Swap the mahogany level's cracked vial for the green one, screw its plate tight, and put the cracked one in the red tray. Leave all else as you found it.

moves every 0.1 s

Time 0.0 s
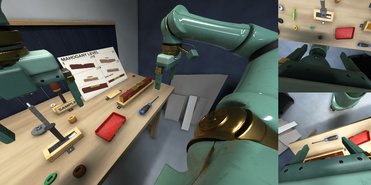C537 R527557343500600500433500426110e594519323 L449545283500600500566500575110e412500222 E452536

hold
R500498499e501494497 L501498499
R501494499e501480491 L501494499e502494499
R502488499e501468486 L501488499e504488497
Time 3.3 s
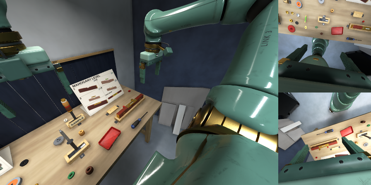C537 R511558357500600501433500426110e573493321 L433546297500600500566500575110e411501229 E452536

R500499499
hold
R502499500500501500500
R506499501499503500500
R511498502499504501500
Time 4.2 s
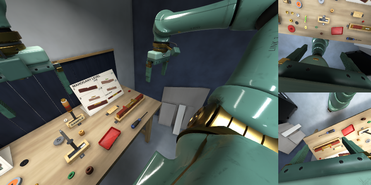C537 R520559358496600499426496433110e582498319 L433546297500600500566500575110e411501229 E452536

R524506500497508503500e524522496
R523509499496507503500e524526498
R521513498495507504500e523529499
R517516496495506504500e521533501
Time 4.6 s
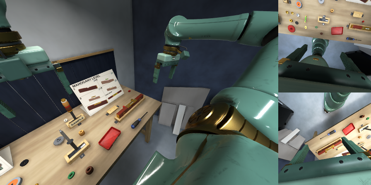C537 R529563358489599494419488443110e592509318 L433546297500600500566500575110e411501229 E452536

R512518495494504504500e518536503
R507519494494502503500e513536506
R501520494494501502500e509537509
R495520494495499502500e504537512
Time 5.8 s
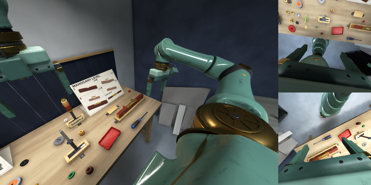C537 R520579354488598482426479436110e588543335 L433546297500600499566500575110e411501230 E452536

R484494503507494496500
R487492503507495496500e484497512
R489492503507495496500e486494510 Le500498500
R491492504507496496500e488492508 Le501499500
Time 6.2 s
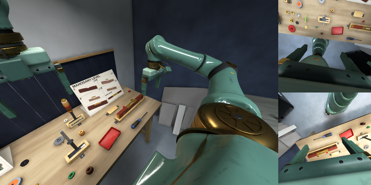C537 R513578356496600492431492428110e581543340 L433547297500600499566500575110e411501230 E452536

R493492504506497497500
R495493503505498498500
R497495502503499498500
R498497501502499499500
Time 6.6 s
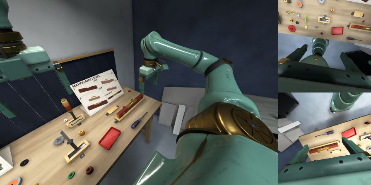C537 R511574357500600499434499425110e578540342 L433546297500600499566500575110e411501230 E452536

R499498500501500500500
hold
hold
hold
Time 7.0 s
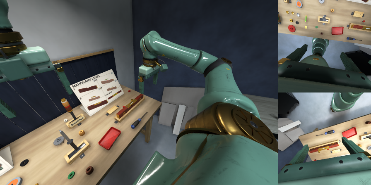C537 R511574357500600500434500425110e577540342 L433546297500600499566500575110e411501230 E452536

L502503496500523500460
L503507493500546500460
R500500499 L503511491500555500460e481529504
L504514489500557500482
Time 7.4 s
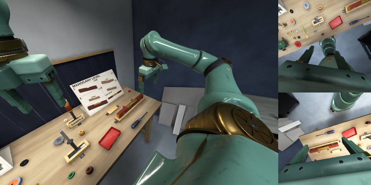C537 R511574357500600500434500425110e577540342 L434550294500600499598500522060e406508230 E452536

L505517486500557500500
L507520484500556500500
L507522482500555500500e484538502
L507524480500556500500e486535500
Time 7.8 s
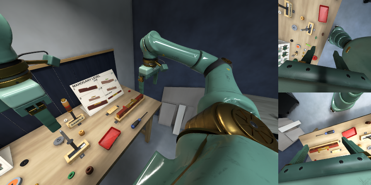C537 R511574357500600500434500425110e577540342 L437559288500600500582500442060e399523231 E452536

L507525480500556500500e488527496
L508526480499557500500e490523495
L509525480499557500500e492520495
L508525481500556500500e493521495
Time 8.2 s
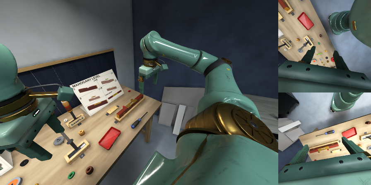C537 R511574357500600500434500425110e577540342 L440570279500600500511500401060e394534229 E452536

L508525480500556500500e493525495
L508525480500556500500e494526495
L508525480500556500500e495522494
L508524480500556500500e496522494
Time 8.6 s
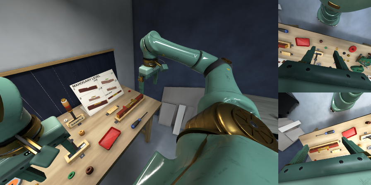C537 R511574357500600500434500425110e577540342 L444581271500600500435500424060e391544226 E452536

L508524480500556501500e497524495
L507524481500556501500e497524494
L506522483499557500500e499523494
L506519485499557500500e500520495
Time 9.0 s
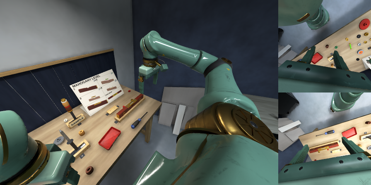C537 R511574357500600500434500425110e577540342 L447591264500600499400500498060e390554224 E452536

L505516487500557500500e500515495
L504513489500552500500e500513496
L503509492500533500500e499508497
L503506495e499503498
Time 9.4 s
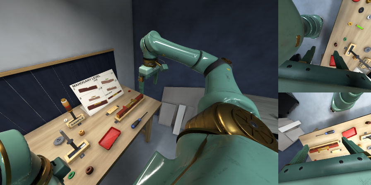C537 R511574357500600500434500425110e577540342 L448596260500600500417500555060e390560222 E452536

L502503497e499500498
L500501499500500500500e500500499
Le499500499
hold
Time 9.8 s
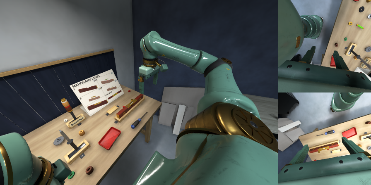C537 R511574357500600500434500425110e577540342 L448596259500600500417500555060e390560222 E452536

hold
B502496500
B504489499
B507481498
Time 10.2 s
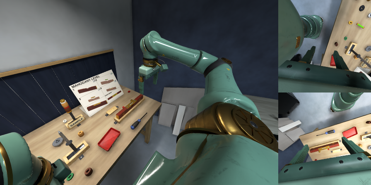C537 R511574357500600500434500425110e577540342 L449596259500600500417500555060e390560222 E452536

B510473497
B513465497
B516458497
B518452496
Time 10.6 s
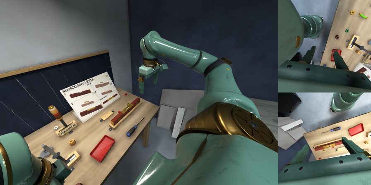C537 R511574357500600500434500425110e578540343 L448596259500600500417500555060e390560222 E452536

B520446495
B522443495
B523439495
B524436495
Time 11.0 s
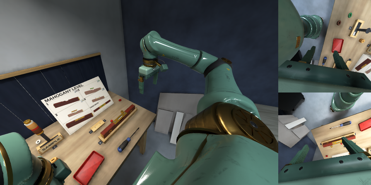C537 R511574357500600500434500425110e576540339 L449596259500600500417500555060e389560219 E452536

B524436494
B524435494
B524436494
B523438495
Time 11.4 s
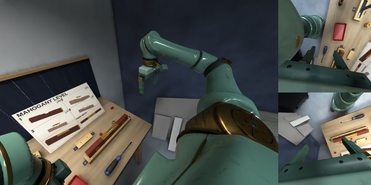C537 R511574357500600500434500425110e576540339 L448596259500600500417500555060e389560218 E452536

B522441495
B521445495
B519450496
B516456496
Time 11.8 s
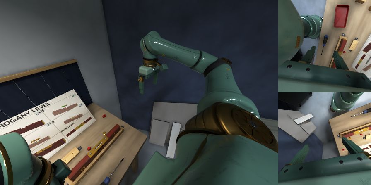C537 R511574357500600500434500425110e576540339 L448596259500600499417500555060e389560219 E452536

B514463497
B511470497
B508477498
B505486499
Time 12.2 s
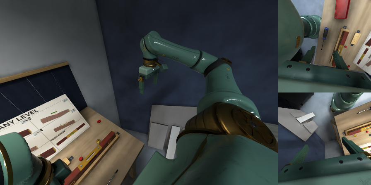C537 R511574357500600500434500425110e577540342 L448596259500600499417500555060e390560221 E452536

hold
hold
hold
hold
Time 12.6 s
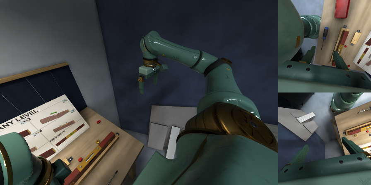C537 R511574357500600500434500425110e578540343 L449596259500600500417500555060e390560222 E452536

hold
hold
hold
hold
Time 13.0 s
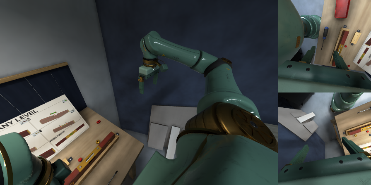C537 R511574357500600500434500425110e577540342 L448596259500600500417500555060e390560222 E452536

hold
hold
L500511500
L500524500
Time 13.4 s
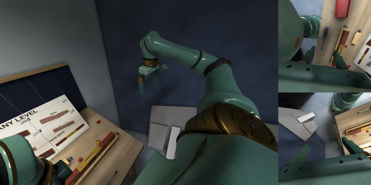C537 R511574357500600500434500425110e577540342 L448600259500600499417500555060e390561222 E452536

L500539501
L501549502
L501557502501499500500e518560479
L501560502
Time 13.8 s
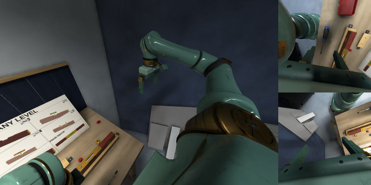C537 R511574357500600500434500425110e577540342 L449621260500600499416501555060e395581216 E452536

L500557501
L500550500
L500538500e522534479
L500526501e517523485
